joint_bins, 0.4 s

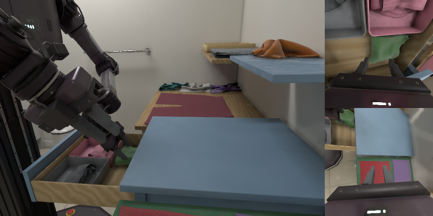R joints 102 96 -117 129 -42 -2 21, 430 -263 348, 45 43 -78, 87 0 50, 24. L joints 23 26 -78 96 -51 -89 -59, 324 99 81, 37 34 -86, 0 93 36, 58. Torso joints 794. Base. Camera 586 -579 510, -14 93 -33, 99 14 -4

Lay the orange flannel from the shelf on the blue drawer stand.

128 128 128 128 128 128 128 55 104 153 166 173 115 136 122 133 128 128 128 128
